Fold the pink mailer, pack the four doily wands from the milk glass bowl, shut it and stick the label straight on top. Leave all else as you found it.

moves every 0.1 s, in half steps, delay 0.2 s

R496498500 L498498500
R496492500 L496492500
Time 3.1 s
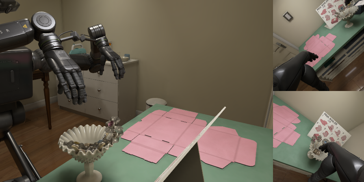C517 R447551403500600500577500436096t515488623i521606624m504606625r487607622l472604602e367523371 L464557500500600500423500564096t515512623i521394624m504394625r487393622l472396602e432556576

R496478502e506504508 L496480502e500490498
R496460502498500498500e506500514 L494462502498500498500e498474500
R494444502e505492520 L494446502e498458502
R494442502e503486520 L494442502e498448502
R496446500e501480520 L496444500e498444502
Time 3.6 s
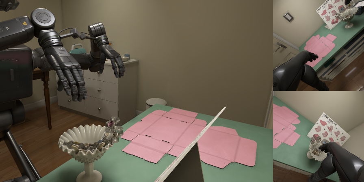C517 R447548403500600500577500436096t515488623i521606624m504606625r487607622l472604602e367523372 L464554500500600500423500564096t515512623i521394624m504394625r487393622l472396602e432554575

R498452498e499476520 L498450498e496448504
R498456498e497472518 L498454498e494450506
R498454500e497470518 L498454500e494450506
R498458500e497472516 L498456500e494454506
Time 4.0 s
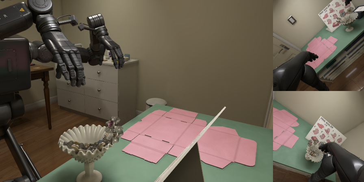C517 R446538403500600499577499436096t515488623i521606624m504606625r487607622l472604602e367520376 L464544500500600499423501564096t515512623i521394624m504394625r487393622l472396602e431543576

R498460500e499474516 L498460500e494456504
R498464500e499476516 L498462498e494458504
R498460498e499476516 L498460498e494456504
R498458498e499476518 L498456498e496454502
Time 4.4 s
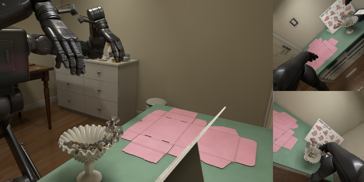C517 R446529403500600499577499436096t515488623i521606624m504606625r487607622l472604602e367514379 L464535500500600499423501564096t515512623i521394624m504394625r487393622l472396602e430533577

R498456498e501476520 L498454498e496450502
R498462498502500500500e501480520 L498458498502500500500e496456502
R498472498e503488518 L498470498e498468498
Re505504516 L500484498e500490496
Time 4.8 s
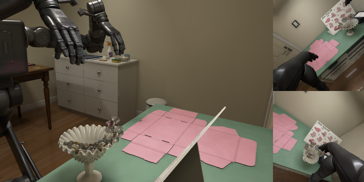C517 R447522403500600499577499436096t515488623i521606624m504606625r487607622l472604602e367509381 L464528500500600499423501564096t515512623i521394624m504394625r487393622l472396602e429524578

hold
R498500500
hold
hold
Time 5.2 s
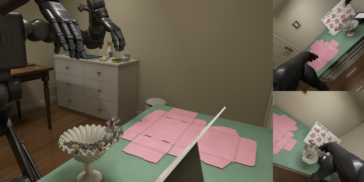C517 R447519403500600500577500436096t515488623i521606624m504606625r487607622l472604602e367509384 L464524500500600500423500564096t515512623i521394624m504394625r487393622l472396602e429520578

hold
B500501500
B502506502
B505514503
R502498502 B508523505
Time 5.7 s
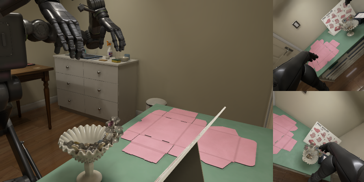C517 R447519403500600500577500436096t515488623i521606624m504606625r487607622l472604602e367509384 L464524500500600500423500564096t515512623i521394624m504394625r487393622l472396602e429520578

B511531507
B513539509
B515545511
B516549512
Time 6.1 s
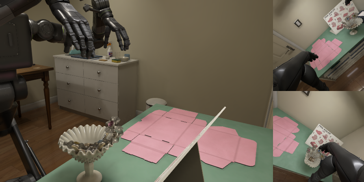C517 R455519409501600500578500437096t515488623i521606624m504606625r487607622l472604602e376509390 L471524506500600500422500563096t515512623i521394624m504394625r487393622l472396602e435520584

B518554513
B519558513
B520559514
B520561514
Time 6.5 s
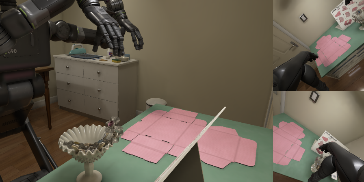C517 R475519425500600500580500440096t515488623i521606624m504606625r487607622l472604602e397509402 L489524522500600500420500560096t515512623i521394624m504394625r487393622l472396602e449520598

B521562514
B520560514
B519557514
B518554513
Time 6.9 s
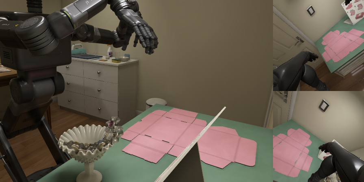C517 R500519444500600500582500443096t515488623i521606624m504606625r487607622l472604602e422509419 L509524543500600500418500557096t515512623i521394624m504394625r487393622l472396602e467520617

B516548511
B514543510
B512536509
B510530507
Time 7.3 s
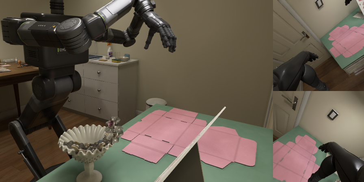C517 R521519464500600500584500446096t515488623i521606624m504606625r487607622l472604602e444509435 L527524562500600500416500553096t515512623i521394624m504394625r487393622l472396602e482519635

B508522505
B505513503
hold
hold
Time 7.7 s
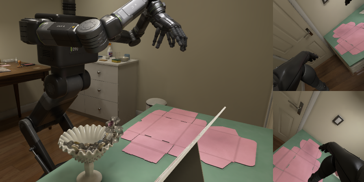C517 R533519475500600500585500448096t515488623i521606624m504606625r487607622l472604602e456509444 L536524573500600500414500552096t515512623i521394624m504394625r487393622l472396602e490519645

hold
hold
hold
hold
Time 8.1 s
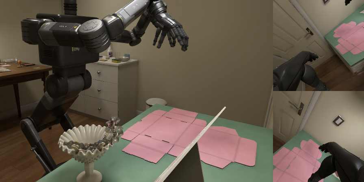C517 R533519475500600500586500448096t515488623i521606624m504606625r487607622l472604602e458509445 L537524574500600500414500552096t515512623i521394624m504394625r487393622l472396602e490519646

hold
hold
hold
E490504
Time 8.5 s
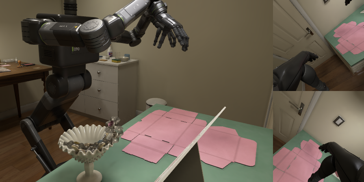C517 R534519476500600500586500448096t515488623i521606624m504606625r487607622l472604602e458509445 L537524574500600500414500552096t515512623i521394624m504394625r487393622l472396602e490520646

L498498500 E465515
E431530
E398544
R498498500 E379552
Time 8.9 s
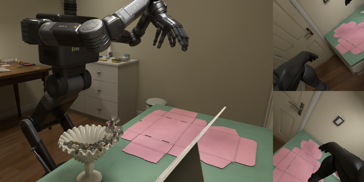C517 R534519476500600500586500448096t515488623i521606624m504606625r487607622l472604602e458509445 L537524574500600500414500552096t515512623i521394624m504394625r487393622l472396602e490520646

E378553
E397545
E431530
hold
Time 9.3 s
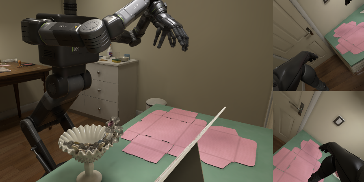C517 R534519476500600500586500448096t515488623i521606624m504606625r487607622l472604602e458509445 L537524574500600500414500552096t515512623i521394624m504394625r487393622l472396602e490520646

hold
hold
hold
hold
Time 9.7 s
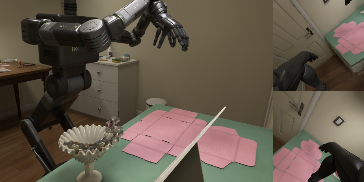C517 R534519476500600500586500448096t515488623i521606624m504606625r487607622l472604602e458509445 L537524574500600500414500552096t515512623i521394624m504394625r487393622l472396602e490520646

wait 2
Rt511507502i500505498m500502500
Rt543533499i502515493m500510498r500506498l499501499
Rt559563483i504530481m500524494r498514495l496506496
Rt545585463i505529479m500538483r496528485l492513489
Rt501586452i504524478m500535480r496530480l491515487
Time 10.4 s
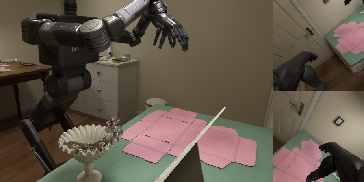C517 R534519476500600500586500448096t530496625i521611622m504609625r487608621l472604602e458509445 L537524574500600500414500552096t515512623i521394624m504394625r487393622l472396602e490520646

Rt484556466m501517488r497521484l492513487
Rt481527483i501506493m501508491r498511489l495508492
Rt492509492
Rt494505497i500500499m500504496l499503496
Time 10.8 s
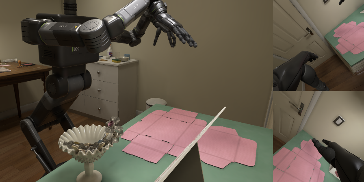C517 R534519476500600500586500448036t567594580i526641600m504650606r483641602l463616593e458509445 L537524574500600500414500552096t515512623i521394624m504394625r487393622l472396602e490520646

R496500498l499502497
R494508490503498501500i500500499l499502497
R492522479505494504500t499500501i500500499e495528491
R488536465508490505500t501499501i501504495e488550484
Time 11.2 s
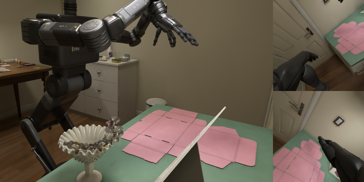C517 R534519476500600500586500448028t557604573i526640601m505654602r482645597l461622587e458509445 L537524574500600500414500552096t515512623i521394624m504394625r487393622l472396602e490520646

R484552451510488505500e480570479
R479566438513486506500e469584472
R471580424513484506500t499500500i500504495e459596471
R462592413513484506500e447606471
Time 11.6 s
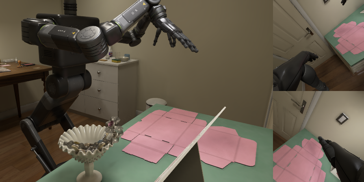C517 R532525470497600504588504453028t557604574i527640602m505654602r482645597l460623585e455518442 L537524574500600500414500552096t515512623i521394624m504394625r487393622l472396602e490520646

R451600399510486505500e435610474
R439608392508490505500e426610477
R429610389505492504500e416606481
R417610389500494504500e410598486
